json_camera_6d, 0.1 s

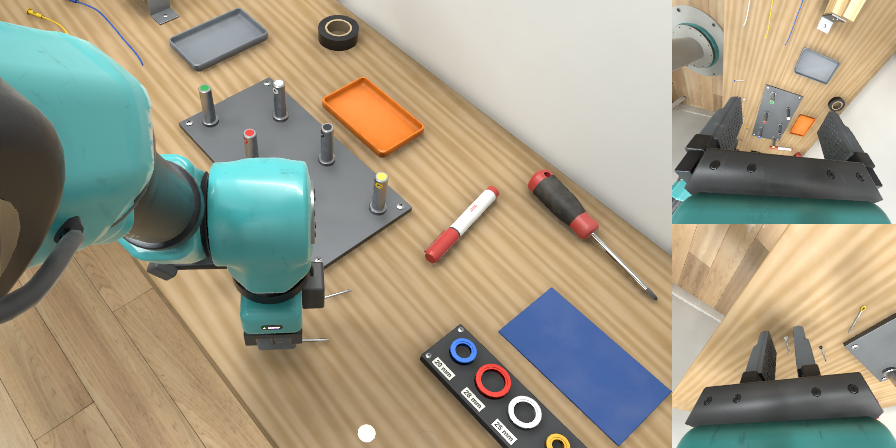R -61 103 674, -2 59 81, -6 -81 59, 25. L -248 -390 712, -3 59 81, 66 -59 46, 94. Camera 645, 2 -59 -81
{"right": {"position": [-0.061, 0.103, 0.674], "rotation": [-0.998, 0.031, -0.051, -0.055, -0.806, 0.590], "gripper": 0.025}, "left": {"position": [-0.248, -0.390, 0.712], "rotation": [-0.748, -0.549, 0.373, 0.663, -0.593, 0.457], "gripper": 0.094}}

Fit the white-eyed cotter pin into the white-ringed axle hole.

{"right": {"position": [-0.061, 0.105, 0.677], "rotation": [-0.998, 0.033, -0.052, -0.057, -0.807, 0.588], "gripper": 0.025}, "left": {"position": [-0.248, -0.393, 0.714], "rotation": [-0.736, -0.560, 0.381, 0.676, -0.583, 0.451], "gripper": 0.094}}
